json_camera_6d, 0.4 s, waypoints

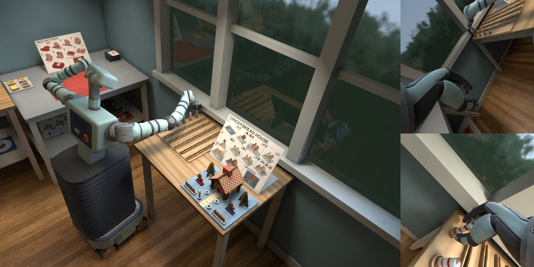R -28 -165 2136, -5 77 64, 76 -38 52, 27, tips 12 20 105, 17 59 105, 4 59 105. L -691 -337 2040, -6 77 64, -94 18 -30, 22, tips 12 -22 105, 18 -57 105, 4 -57 105. Base. Camera 1297, 5 -77 -64
{"right": {"position": [-0.028, -0.165, 2.136], "rotation": [-0.646, -0.511, 0.567, 0.761, -0.383, 0.524], "gripper": 0.027, "thumb": [0.012, 0.020, 0.105], "index": [0.017, 0.059, 0.105], "middle": [0.004, 0.059, 0.105]}, "left": {"position": [-0.691, -0.337, 2.040], "rotation": [0.340, 0.614, -0.712, -0.939, 0.177, -0.296], "gripper": 0.022, "thumb": [0.012, -0.022, 0.105], "index": [0.018, -0.057, 0.105], "middle": [0.004, -0.057, 0.105]}, "base": [0.000, 0.000, 0.000]}

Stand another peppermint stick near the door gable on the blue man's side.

{"right": {"position": [-0.028, -0.165, 2.136], "rotation": [-0.646, -0.511, 0.567, 0.761, -0.383, 0.523], "gripper": 0.017, "thumb": [0.012, 0.026, 0.106], "index": [0.019, 0.055, 0.106], "middle": [0.003, 0.055, 0.106]}, "left": {"position": [-0.690, -0.337, 2.039], "rotation": [0.340, 0.615, -0.712, -0.939, 0.178, -0.294], "gripper": 0.022, "thumb": [0.013, -0.022, 0.104], "index": [0.018, -0.057, 0.105], "middle": [0.004, -0.057, 0.105]}, "base": [0.000, 0.001, 0.000]}
